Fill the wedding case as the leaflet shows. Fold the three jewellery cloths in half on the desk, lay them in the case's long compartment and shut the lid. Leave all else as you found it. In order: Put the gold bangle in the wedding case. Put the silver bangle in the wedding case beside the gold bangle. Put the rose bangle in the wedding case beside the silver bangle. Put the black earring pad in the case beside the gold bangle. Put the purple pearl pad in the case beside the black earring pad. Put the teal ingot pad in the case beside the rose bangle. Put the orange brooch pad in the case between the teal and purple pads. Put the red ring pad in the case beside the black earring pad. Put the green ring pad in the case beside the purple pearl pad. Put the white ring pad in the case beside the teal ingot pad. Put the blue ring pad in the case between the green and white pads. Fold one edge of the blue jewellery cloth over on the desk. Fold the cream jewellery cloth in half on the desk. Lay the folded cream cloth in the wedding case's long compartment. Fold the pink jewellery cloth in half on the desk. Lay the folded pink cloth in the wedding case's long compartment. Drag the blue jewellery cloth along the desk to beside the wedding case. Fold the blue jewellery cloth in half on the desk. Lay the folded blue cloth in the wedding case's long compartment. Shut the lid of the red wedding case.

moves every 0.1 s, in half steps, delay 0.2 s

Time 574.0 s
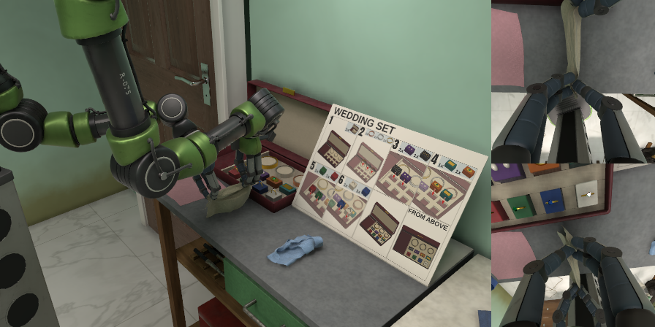C529 R495656515496600497557500418000t500494646i512506647m488505648e448604439 L472657500518598512557500418000t500507647i512495648m488494647e368602491

R460484554503498497500 L462486551501498498500
R459490556503498497500 L460490554503498497500
R457492557503498497500 L460494554503498497500
R459494556503498497500 L458496554503498497500
R459494556503498497500 L459496556503498497500
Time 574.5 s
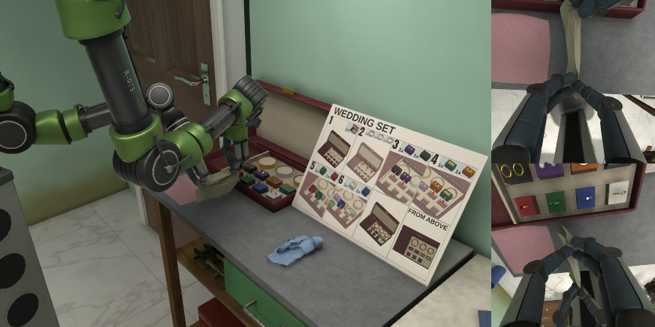C529 R487653527498600498559500419000t500494646i512506647m488505648e449603442 L465653511519597514559500419000t500507647i512495648m488494647e362603491

R459496556503498497500 L459496556503498497500
R457496557503500497500 L459496556503500497500
R457496557505500497500 L459496556503500495500
R459496556505500495500 L459496556503498497500
R459496556 L459496556503498497500
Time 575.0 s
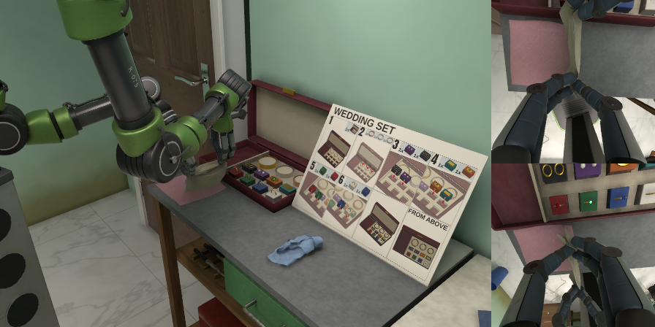C529 R478652540500600500560500420000t500494646i512506647m488505648e449602448 L456652523522596516560500420000t500507647i512495648m488494647e356604491

R459494558503498497500 L461496556503498497500
R459496556503498497500 L459498556503498497500
R459494558503498497500 L461496556503498497500
R460496552503498497500 L462496553503500497500
R465494548503498497500 L465496548503500497500
